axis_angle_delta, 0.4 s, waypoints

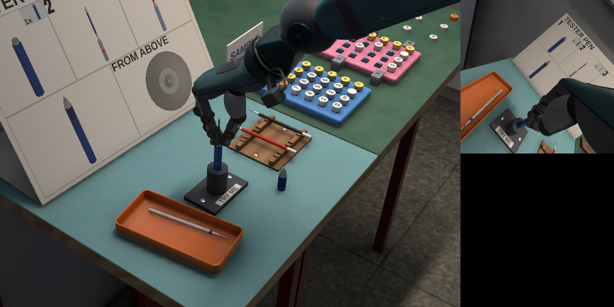R 552 109 113, -1 -1 -100, 98 20 -2, 0, tips 15 37 124, 21 50 125, 4 54 125. Camera 70 752 735, 45 -63 -63, -79 -61 5

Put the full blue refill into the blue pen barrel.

position: 0.0 0.0 0.0; gripper: 2.6; thumb: 0.0 -1.1 0.0; index: 0.0 1.8 0.0; middle: 0.0 1.5 0.0
